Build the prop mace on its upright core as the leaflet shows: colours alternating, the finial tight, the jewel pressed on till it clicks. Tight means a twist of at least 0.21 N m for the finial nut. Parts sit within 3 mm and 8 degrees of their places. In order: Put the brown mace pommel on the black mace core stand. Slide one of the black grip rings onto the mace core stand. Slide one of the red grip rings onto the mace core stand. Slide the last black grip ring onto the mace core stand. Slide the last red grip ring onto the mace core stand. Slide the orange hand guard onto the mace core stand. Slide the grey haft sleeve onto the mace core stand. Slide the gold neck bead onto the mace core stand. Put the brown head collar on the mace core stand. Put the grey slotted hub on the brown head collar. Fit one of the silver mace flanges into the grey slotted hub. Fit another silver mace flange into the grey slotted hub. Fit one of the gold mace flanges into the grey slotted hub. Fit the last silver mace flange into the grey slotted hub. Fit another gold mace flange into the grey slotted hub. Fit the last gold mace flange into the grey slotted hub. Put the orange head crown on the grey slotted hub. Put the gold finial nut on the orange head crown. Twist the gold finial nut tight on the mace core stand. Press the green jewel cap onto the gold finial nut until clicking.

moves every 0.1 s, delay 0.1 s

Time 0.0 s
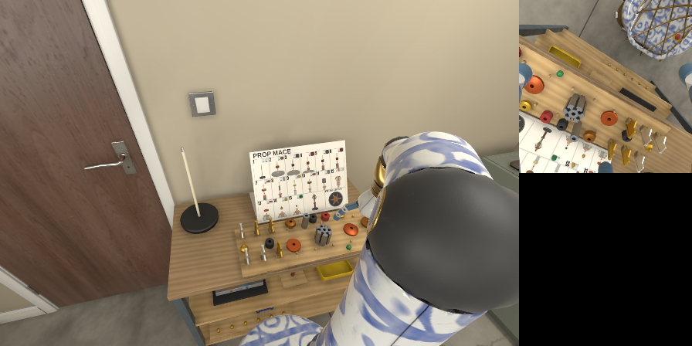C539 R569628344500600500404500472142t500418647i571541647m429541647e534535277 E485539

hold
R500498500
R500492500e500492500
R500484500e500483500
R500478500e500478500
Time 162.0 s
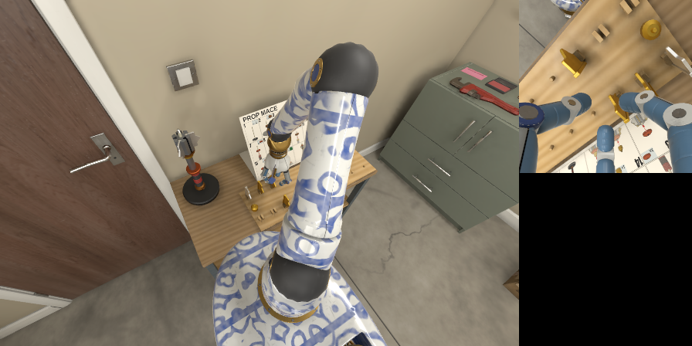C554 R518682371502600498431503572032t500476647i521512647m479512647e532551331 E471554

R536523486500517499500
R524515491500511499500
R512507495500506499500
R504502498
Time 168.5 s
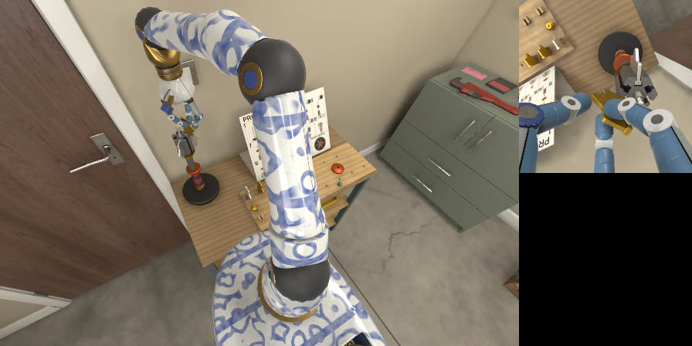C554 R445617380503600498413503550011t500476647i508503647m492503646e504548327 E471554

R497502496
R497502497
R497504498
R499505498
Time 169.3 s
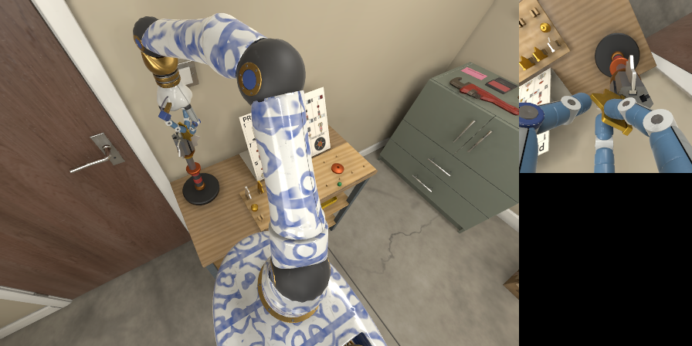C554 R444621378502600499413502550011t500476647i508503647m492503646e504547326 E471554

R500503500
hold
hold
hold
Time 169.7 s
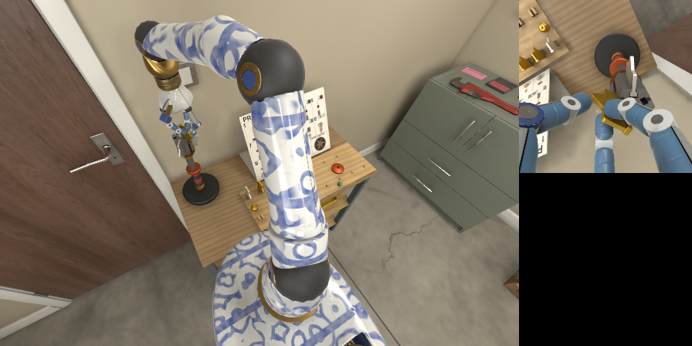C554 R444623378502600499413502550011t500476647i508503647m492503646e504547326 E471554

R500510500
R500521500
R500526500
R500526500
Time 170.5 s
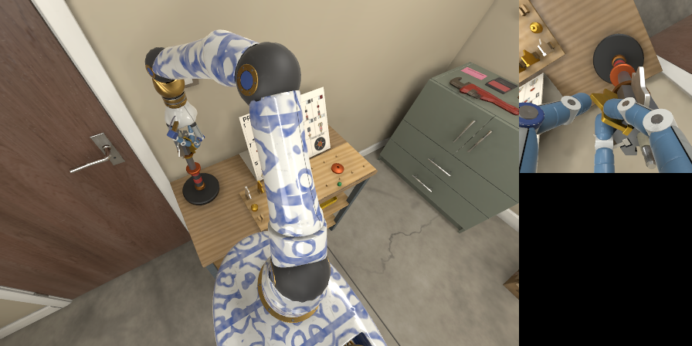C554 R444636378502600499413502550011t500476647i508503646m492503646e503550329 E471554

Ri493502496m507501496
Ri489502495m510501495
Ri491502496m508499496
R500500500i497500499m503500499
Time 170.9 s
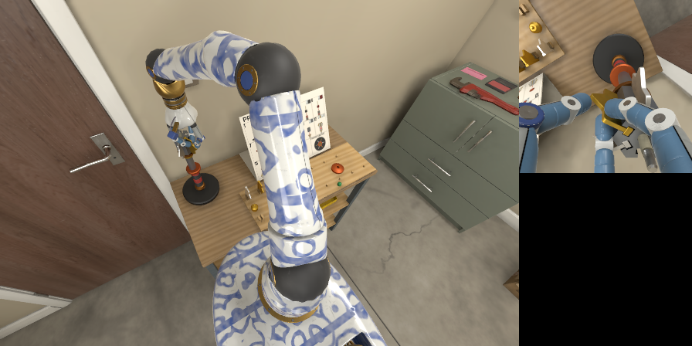C554 R444636378502600499413502550012t500476647i508503646m492503646e503550330 E471554

R501500499i501500501m499500501
Rt500498500i502500501m499501501
R502499499t500497500i502501500m498501500
R502492499t500496500i502502500m498502500
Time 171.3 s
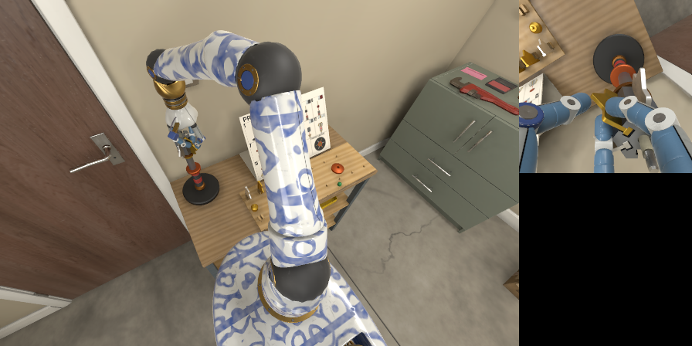C554 R444636377502600499413502550015t500475647i510503647m490504647e503550329 E471554

R503484498t500494500i506504500m494504500
R504475496t500497500i510507500m490507500
R508471495499499500500t500499500i509507500
R518484498499490501500t500503500m494505500
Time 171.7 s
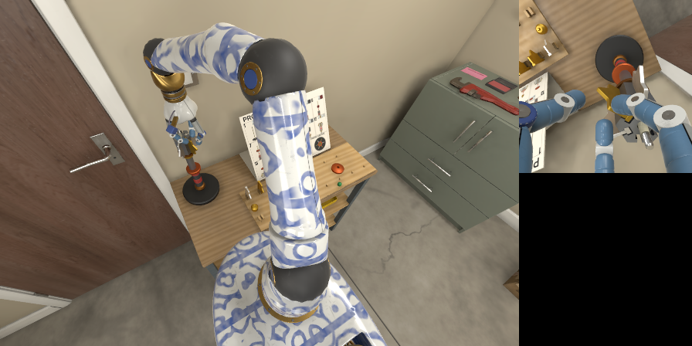C554 R445629376501600499413502550029t500470647i517508647m484508647e505547326 E471554

R528504502499479502500t500504500e523495499
R531528503498471503500t500505500
R530546500497467503500t500504500
R526554496497465502500
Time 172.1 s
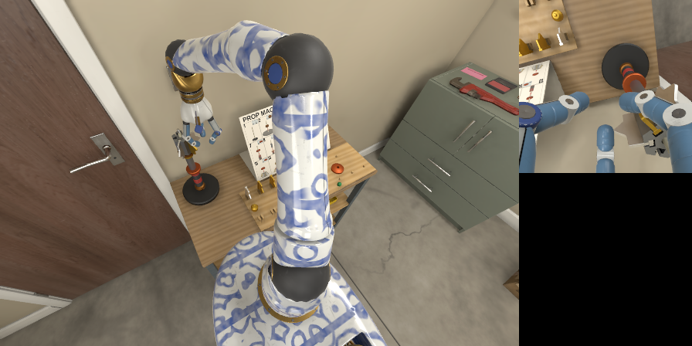C554 R457634377499600497402499518033t500474647i521512647m480512647e513545326 E471554

R523555494497465502500
R524557493496465502500
R523556492496466501500
R523556492497466501500
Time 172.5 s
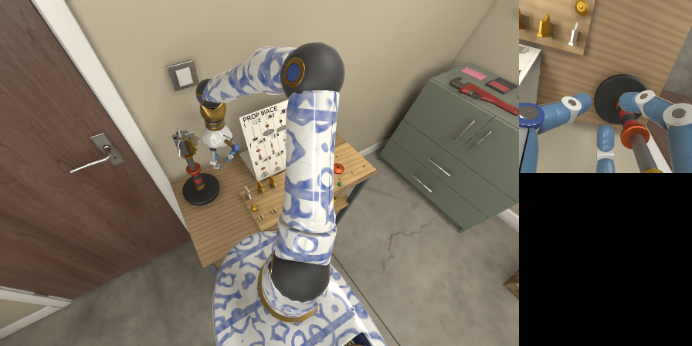C554 R467658374499600490406496467032t500476647i521512647m479512647e521552334 E471554

R522556492497466500500e513531526
R522554492497467499500e510532525
R520549493497469499500e505530521
R515538494498476499500
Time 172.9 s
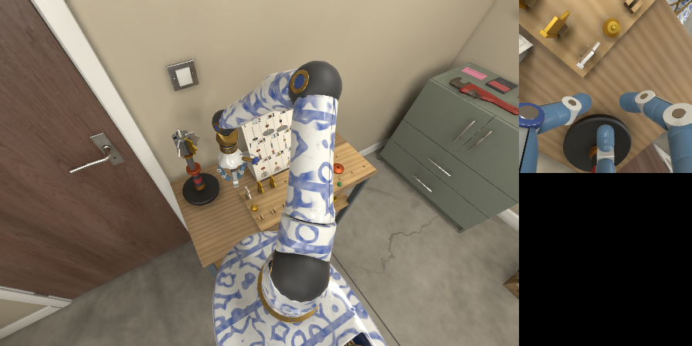C554 R477682370505599486433493426032t500476647i521512647m479512647e526565345 E471554

R510525496498484499500
R505512498499492500500
R502504499
R501500500501500500500
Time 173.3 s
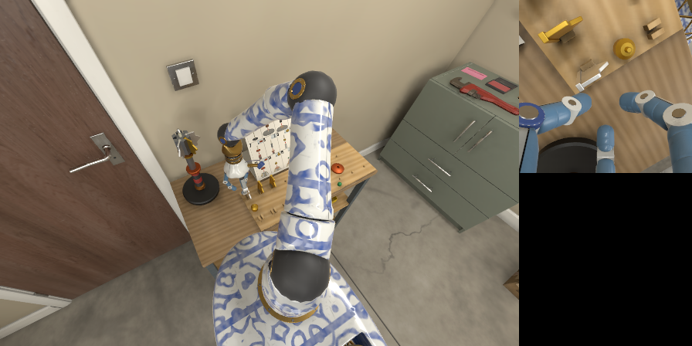C554 R480691369508598484450490414032t500476647i521512647m479512647e526573350 E471554

R500499500
R501500500t500503500i497499500m503498500
R509504500t500505500i495498500m505497500
R517508500t500505500i495497500
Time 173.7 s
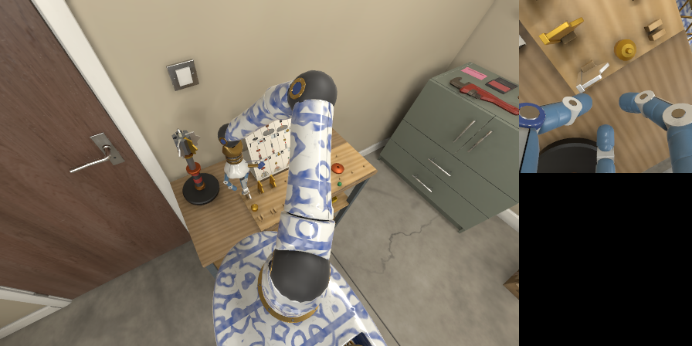C554 R481691369508599485450491414029t500478647i520511647m481511647e526572350 E471554

R518511500t500505500i495497500m505497500
R515513500t500505500i495497500m505497500
R508514500t500505500i495497500m505497500
R503514500t500505500i495497500m505497500
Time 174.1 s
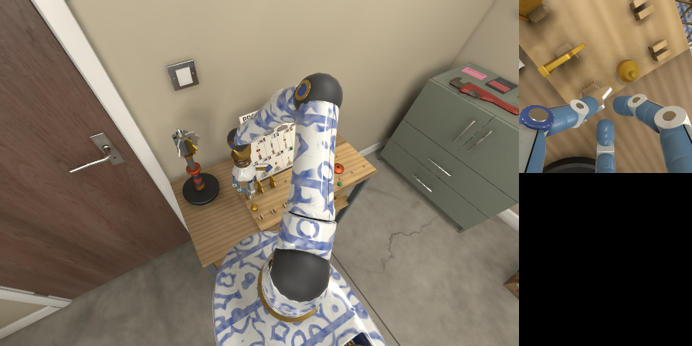C554 R488697369508598485450491414016t500484647i514508647m486508647e530574351 E471554

R501509500t500505500i495497500m505497500
Rt500505500i495497500m505497500
Rt500505500i495497499m505497499
Rt500500499i494497499m501499499
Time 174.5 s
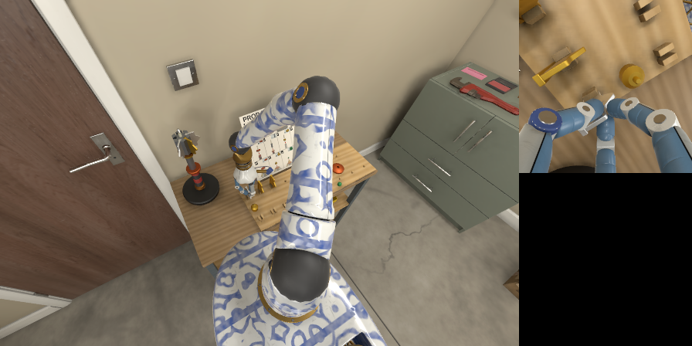C554 R488700369508598485450491414005t500489647i508505647m491506648e529576352 E471554

Rt500505497i494496496m507495495
Rt500510494i489494492m513491491
Ri490495493
Ri491495494
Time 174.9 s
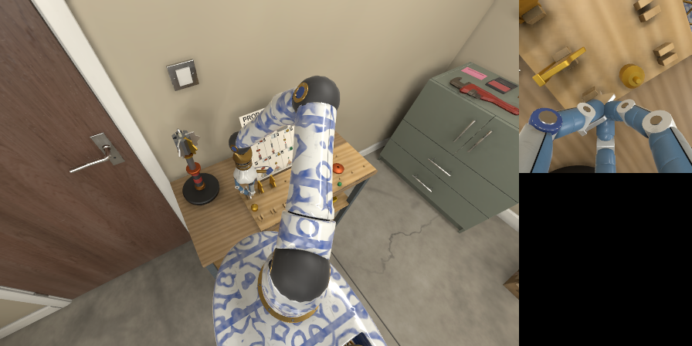C554 R488700369508599485450491414000t500490646i505503646m492505647e529576352 E471554

hold
Ri492495495
R500498500
R500489500
R500478500
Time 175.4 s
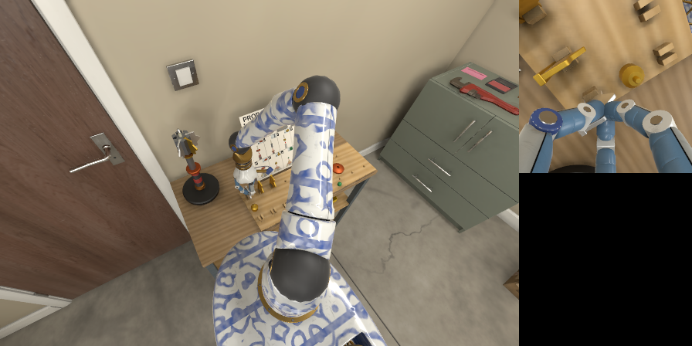C554 R488699369508598485449491414000t500491646i505503646m492505646e529576352 E471554

R499465500
R499456500500501500500m512491492
R495449503500508500500t500511494i490494493m514490491
R490448505499518500500t500512493i488494492m515489489e504476481
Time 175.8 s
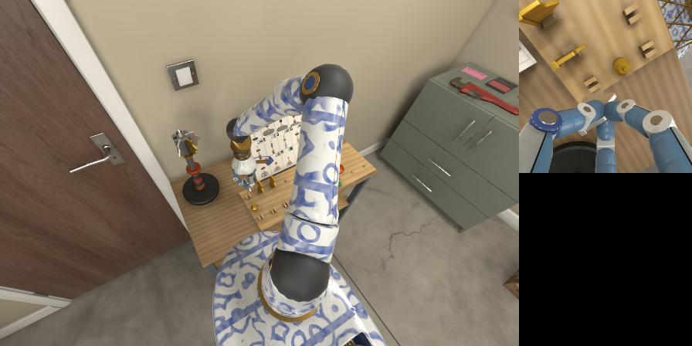C554 R488683369508599486448492415000t500491646i505503646m492505646e531567346 E471554

R485450508499527500500t500513493i487493492m516489489
R482453511500533500500m516488489
R479453512500535500500i488493492
R479453511500536501500
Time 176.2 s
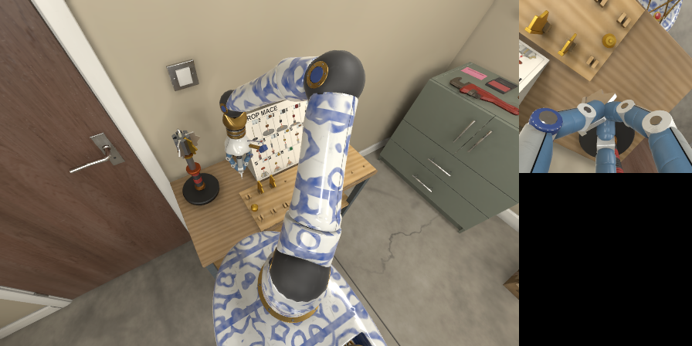C554 R481662373502599484418493443000t500491646i505503645m493505646e531556338 E471554

R480453511500536501500
R480454511500536500500
R479453512500536500500
R480454511500536500500
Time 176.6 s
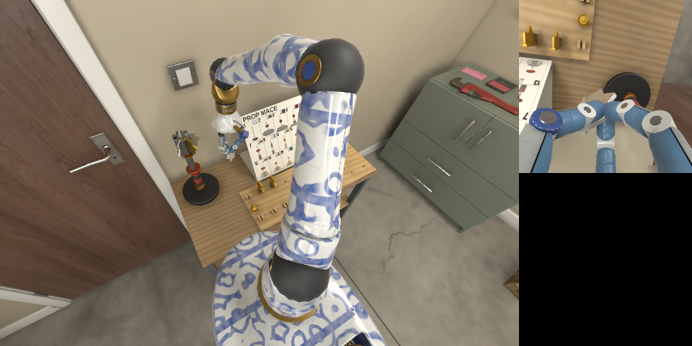C554 R472642378494599487401493492000t500491646i505503645m493505646e526549330 E471554

R480454511500536500500
R479453511500536500500
R479455511500535500500
R479458511500535500500i488494492m515487489e487497496
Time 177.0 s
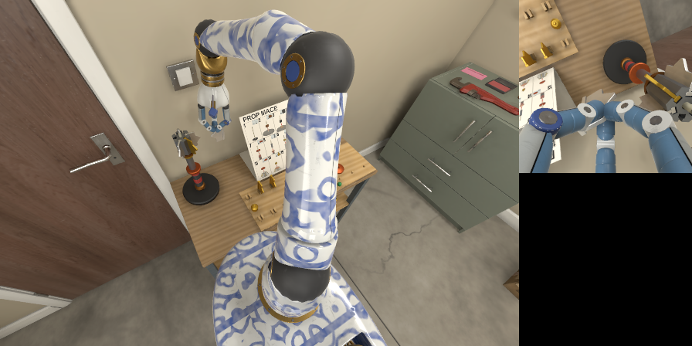C554 R463622383488599492410493544000t500491646i505503645m493505646e519544324 E471554

R473472509500535500500e485501501
R464488507500536500500
R457502508500536500500
R454507511500535499500
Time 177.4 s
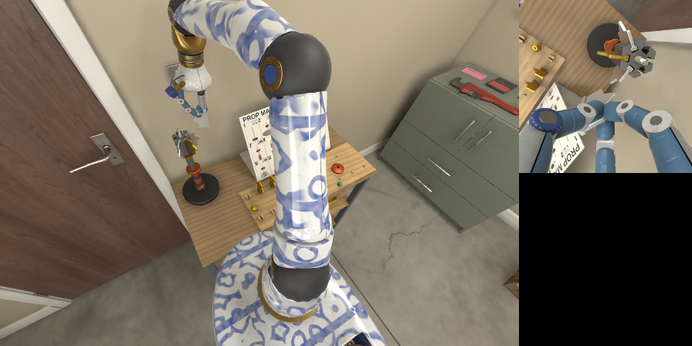C554 R450612386486599499445494583000t500491646i505503645m493504646e512545324 E471554

R455508515501534499500
R457507516501531500500
R467505513501524500500
R478503509501517500500t499513493i489494493m515487488
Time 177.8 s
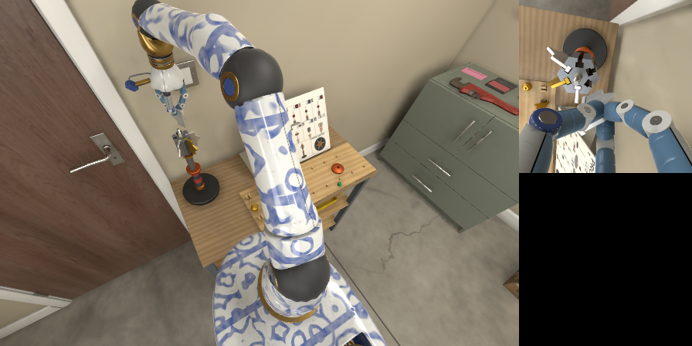C554 R431615392489599504489494599000t500491646i505503645m493504646e497552330 E471554

R490501505501509500500
Rt499511494i492496495m513488490
R500500500t499510495i495497497m510489492
Rt499510495m511489492
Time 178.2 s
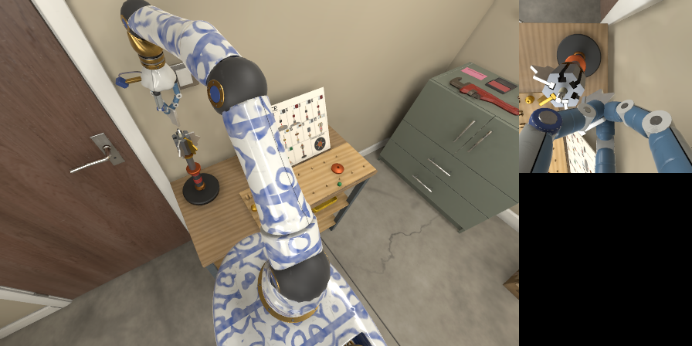C554 R427616394490599506500494600000t500491646i505503645m493504646e491556332 E471554

Rt499510495
R499501498t499510495
R499502496500500499500
R498502495
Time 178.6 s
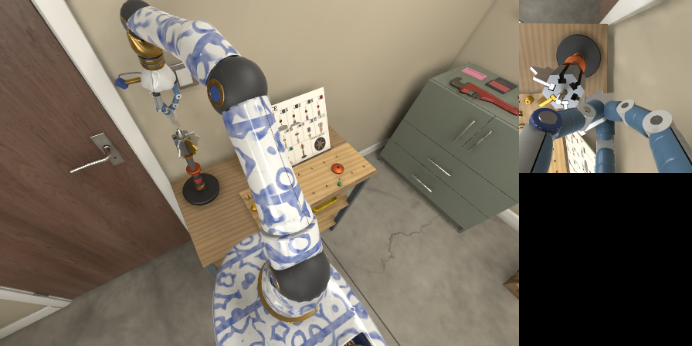C554 R427616393490599506500494600000t500491646i505503646m492504647e491556332 E471554

R498501495499500499500
R498501495499500498500
R498502495499501498500
R498502495
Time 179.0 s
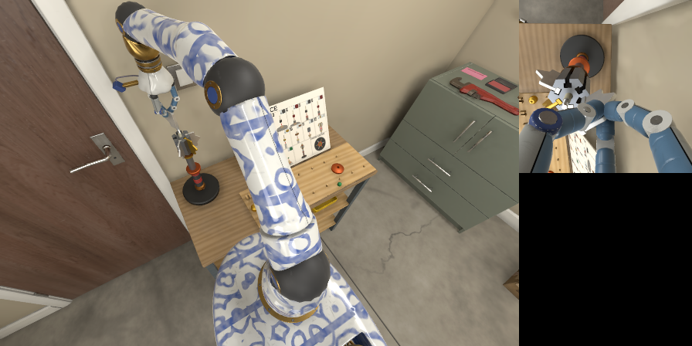C554 R426617391492600506500494600000t500491646i505503646m492504647e490556331 E471554

R498502495500500499500
R498502495500500498500
R498503496t499511494i495498497
R499504498499500499500
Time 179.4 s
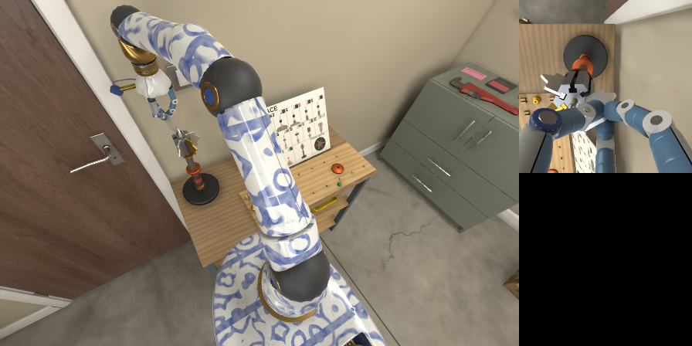C554 R425618389494600505501495600000t500491646i505503646m492504647e489556330 E471554

R500505499
R499505499
R500505499
R500505500
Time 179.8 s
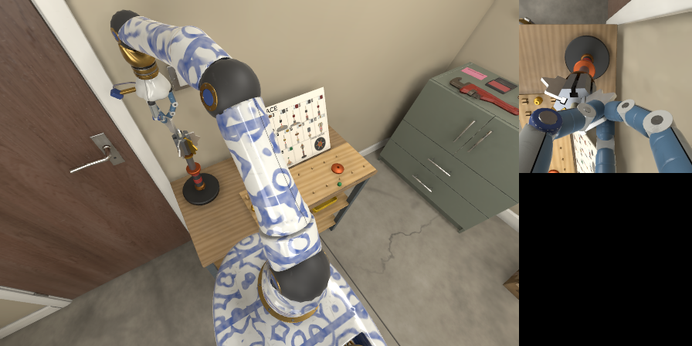C554 R425620388495600505501495600000t500491646i506503646m493504647e488556330 E471554

R501504500
R500502500t499511494i496497498m511488491
hold
hold
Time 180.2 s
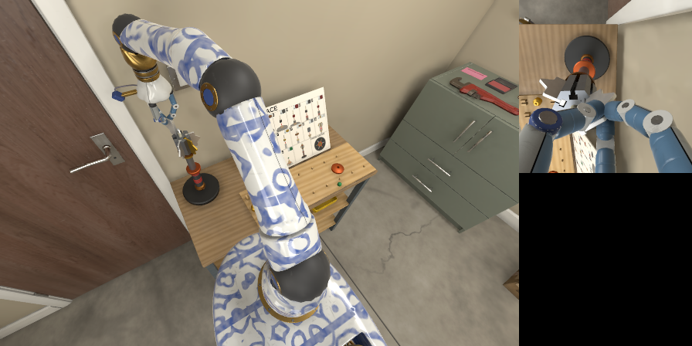C554 R425622388495600505501495600000t500491646i506503646m493504646e489556331 E471554

R500501500
R501510500
R501520500
R500526500
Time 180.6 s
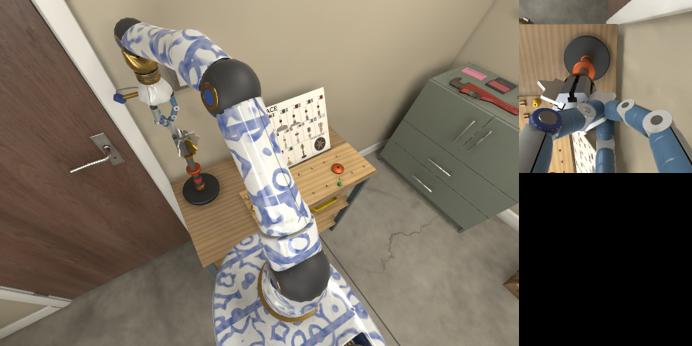C554 R425625388495600505501495600000t500491646i506503646m493504646e489557331 E471554

R500526500
R500520500t499511494i496498498
R501513500t499511494
R500507500t499511494
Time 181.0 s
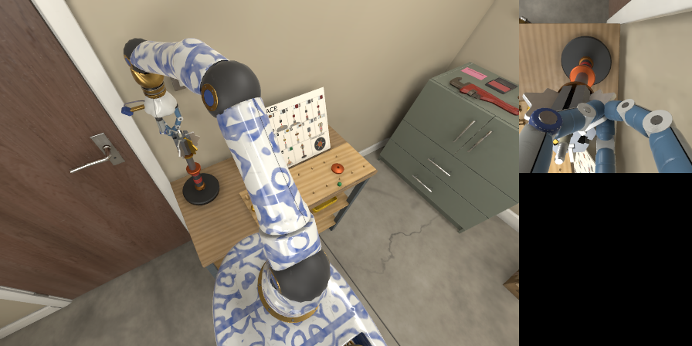C554 R425635388495600504501496600000t500491646i506503646m493504646e488558332 E471554

Rt499511494
Rt499511494
Rt499511494
Rt499509496i497498499m509491494
Rt500503498i499499499m503497498
R499500501t500499500i501500500m499500500
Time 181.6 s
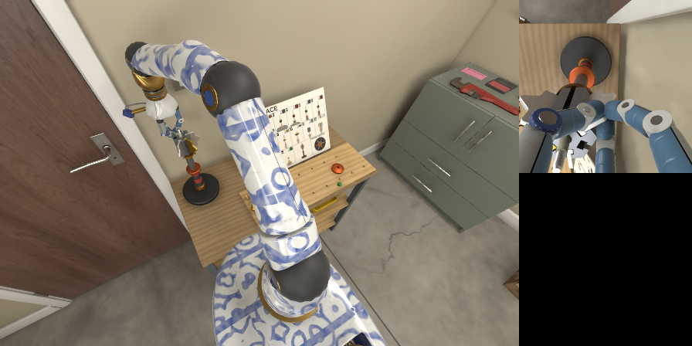C554 R425636388495600505501495600001t500490646i506503646m492504647e488558332 E471554

Rt500499500i501501500m499500500
R498499501t500498500i502501500m499501500
R498492501i503502500m498501500
R498483501t500495499i507504500m495503499
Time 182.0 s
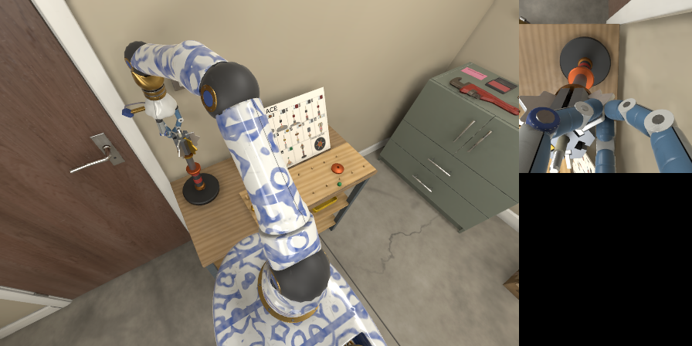C554 R424635389495600504501496600005t500488647i507504646m490506647e488559333 E471554

R500473499t500489500i511507500m490506499e503496498
R505467497i511507501m490506500
R520464498500498500500
R535463501501496500500
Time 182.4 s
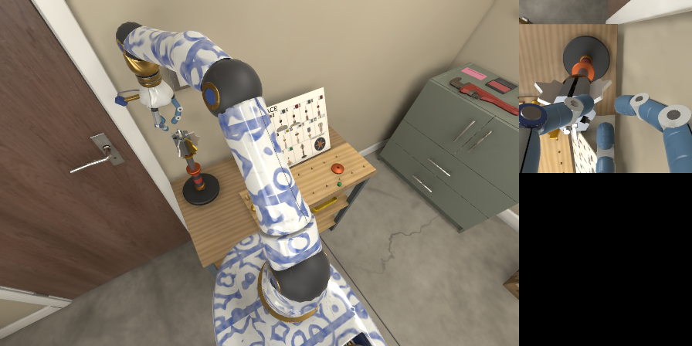C554 R426624388495600505500495600027t500478646i518510646m481511646e489557331 E471554

R549470504501494499500t500499500i502501500
R555483506500492499500
R554506503500491498500
R549527499501491498500
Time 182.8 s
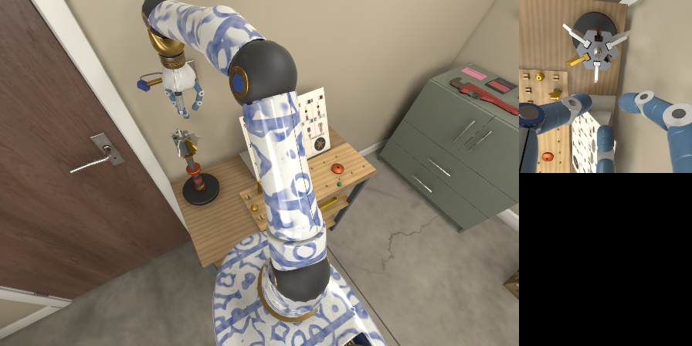C554 R447614390494600506490494599032t500476646i521512647m479512647e501547326 E471554

R543542495501492499500
R537548493500493499500
R536550493501493499500
R535551492501492499500e516501503
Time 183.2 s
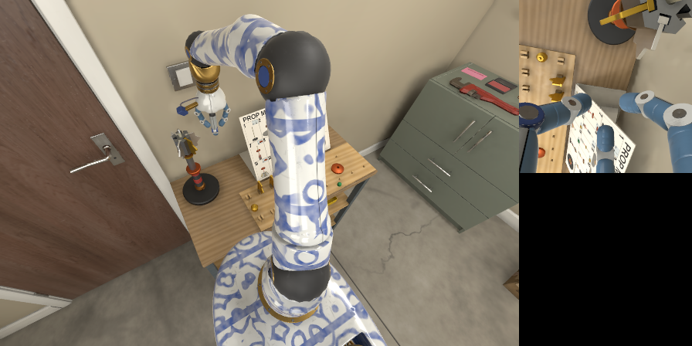C554 R465632388495600506478493597032t500476646i521512647m479512647e511543321 E471554

R535550492501492499500
R535550492501493499500
R535550492501493499500
R535550492501493499500
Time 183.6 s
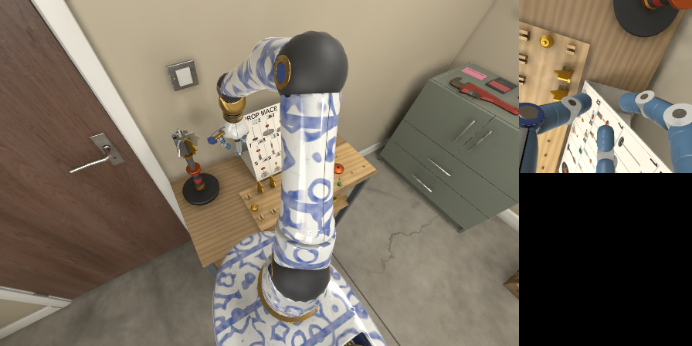C554 R480654385495600508467491594032t500476646i521512647m479512647e517544324 E471554

R535551492501493500500
R535550492501493500500
R534548492501493499500
R531544493502493499500
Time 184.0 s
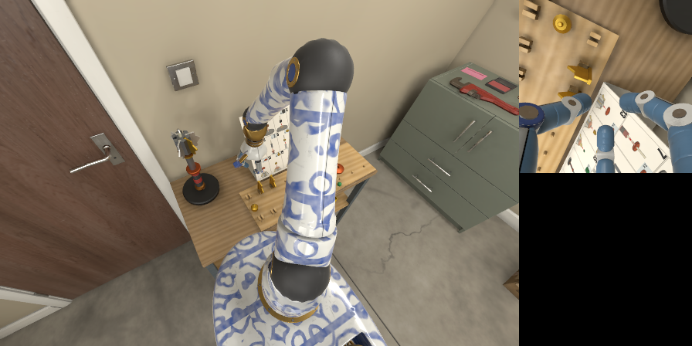C554 R495676382495600508457491590032t500476646i521512647m479512647e522549331 E471554

R524534495501495499500
R516522496501497500500
R508511498
R503503499
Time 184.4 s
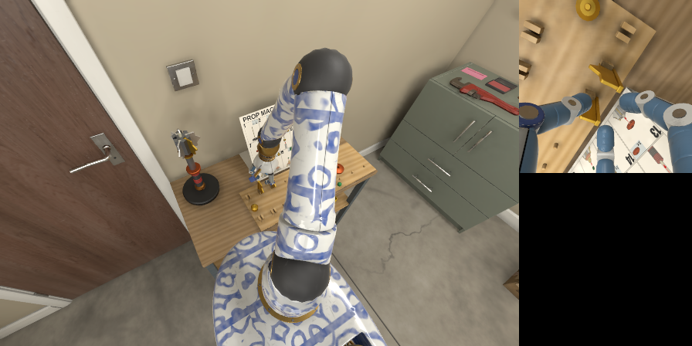C554 R504689380494599509451489587032t500476646i521512647m479512647e526556338 E471554

R500500500
hold
hold
hold
R497507495
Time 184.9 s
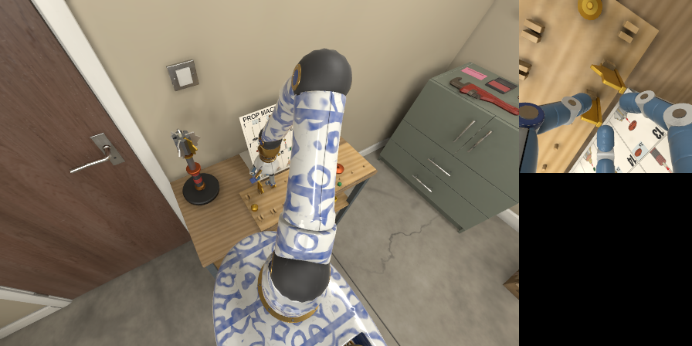C554 R504689380494599509451489587032t500476646i521512647m479512647e526556338 E471554

R494514491
R493518491
R495518493
R498516496
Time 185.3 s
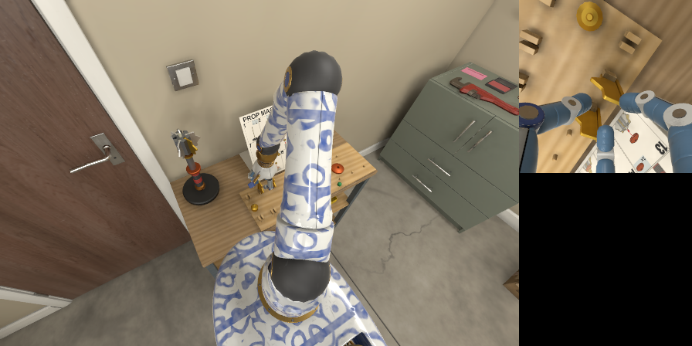C554 R502694377494599509451489587032t500476646i521512647m479512647e522558341 E471554

R499513499500500499500
R500508500
hold
hold
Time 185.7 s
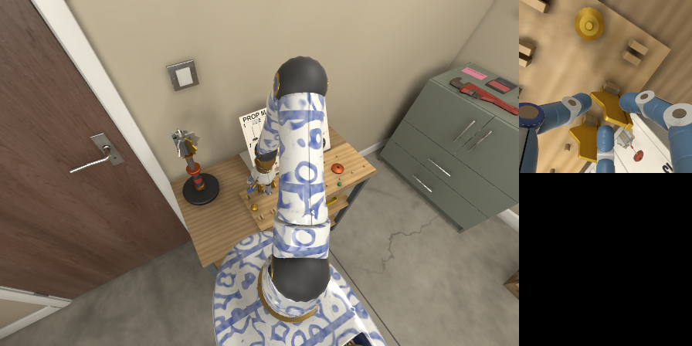C554 R501700376495599509451490587032t500476646i521512647m479512647e518562344 E471554

hold
Ri491495500m509495500
Ri491495501m509494501
Ri490494500m510494500
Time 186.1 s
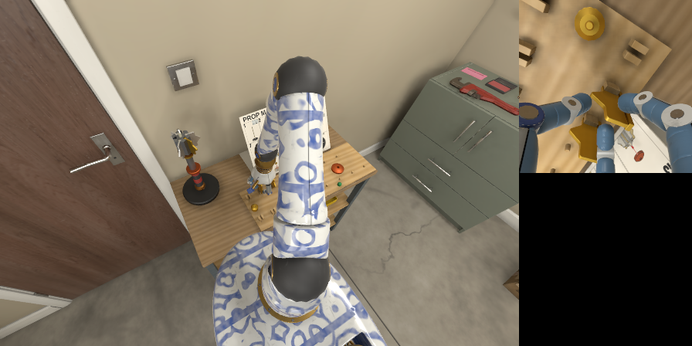C554 R501700376495599509451490587027t500476646i517510647m482510647e518562344 E471554

Ri490494498m510494498
hold
hold
Ri493497497m507497497
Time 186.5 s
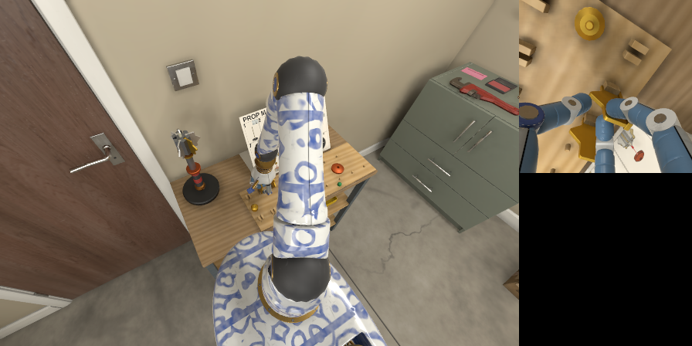C554 R501700376495599509451490587013t500476646i509504647m491504647e518562344 E471554

Ri490497496m511497495
Ri487496494m513496493
Ri484497493m516497492
Ri482497491m518498491
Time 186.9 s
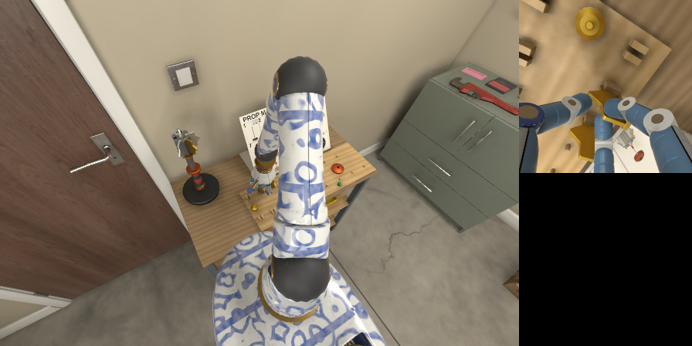C554 R501700376495599509451490587011t500476646i508502646m492502646e518562344 E471554

Ri481498490m520498490
R500498500
R500489500
R500478500
R500466500
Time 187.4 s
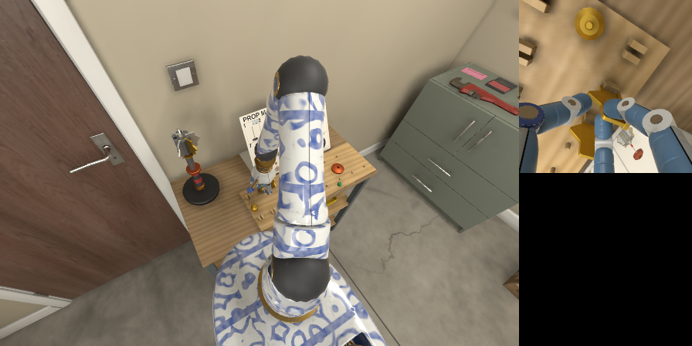C554 R501698376495599509451490587010t500476646i507502647m492502647e518561342 E471554

R498457500500501501500e519474474
R490450501499507501500e511473469
R480446502499513500500e497473467
R469448503499519500500
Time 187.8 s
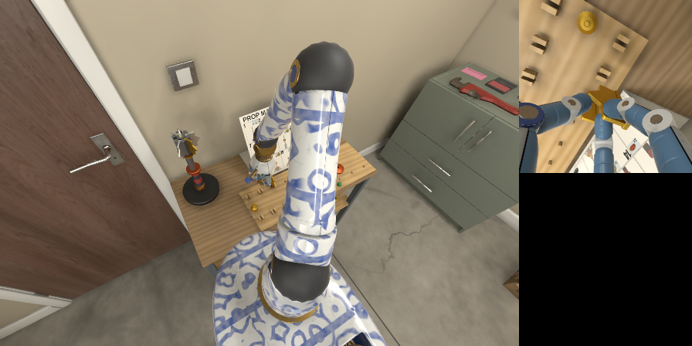C554 R500681376495599510455489589010t500476646i507502647m492502647e523550332 E471554

R464451504500524500500
R461452505500526501500
R460453504500526501500
R460453504499526501500
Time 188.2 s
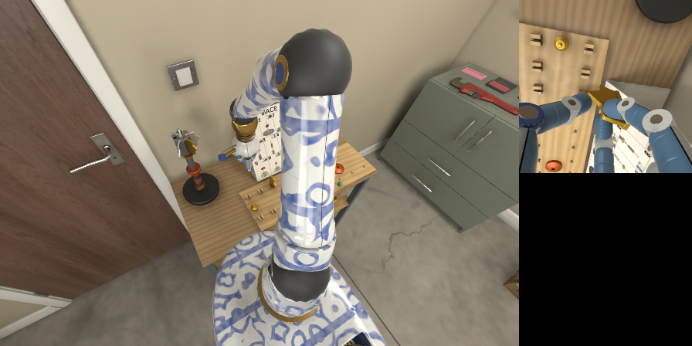C554 R486659378499599511486489598010t500476646i507502647m492502647e516541319 E471554

R460453504499526500500
R461453503500526500500
R460454499500526500500
R461454494500526500500
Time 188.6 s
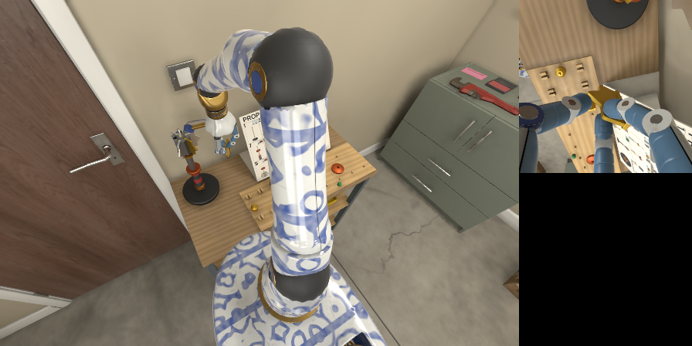C554 R469639379503599510525489596010t500476646i507502647m492502647e508539313 E471554

R459456491500526500500
R456462488500527501500
R451469488500528501500
R448483491499527500500e472516515
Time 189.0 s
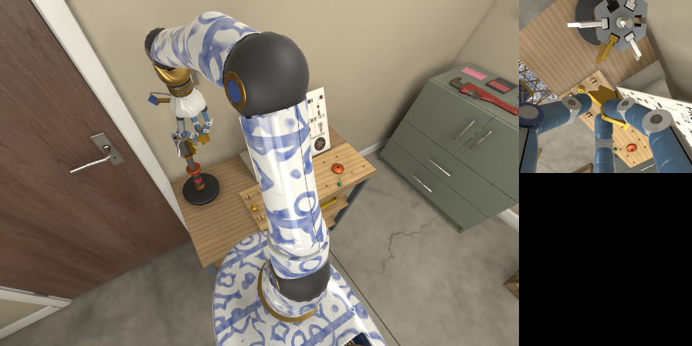C554 R452620375506599509560489580010t500476646i507502647m492502647e501539311 E471554

R448495494499524500500e468521519
R459502498500518500500e472519515
R472502498500512500500
R486501499500506500500
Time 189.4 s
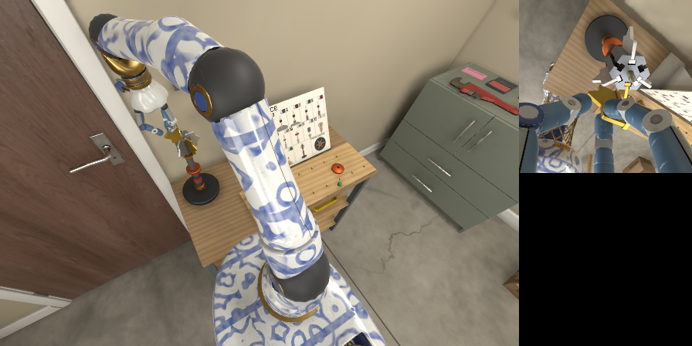C554 R431616372509599506583489555010t500476646i507502647m492502647e489546317 E471554

hold
hold
hold
R500500501
